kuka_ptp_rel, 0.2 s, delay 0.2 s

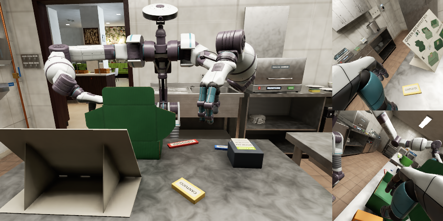R joints 99 67 -108 103 139 -54 -86, 550 -260 154, -3 23 -97, -8 97 24, 42, tips 21 27 153, 30 89 155, 6 90 155. L joints 72 35 -41 82 58 -77 1, 852 227 281, 0 0 -100, -89 46 0, 82, tips 21 -7 153, 30 -109 155, 6 -109 154. Torso joints 549. Base. Camera 1434 118 453, -96 -6 -27, -6 100 -1

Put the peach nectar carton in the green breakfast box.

R: PTP_REL {A1 -1.16, A2 -0.57, A3 -0.41, A4 -2.04, A5 2.56, A6 -2.02, A7 -5.20}
R: GRIP(43.9)
L: PTP_REL {A1 0.41, A2 0.10, A3 0.16, A4 0.32, A5 0.02, A6 -0.24, A7 0.13}
L: GRIP(82.0)
SET_torso({t1 -2.0})
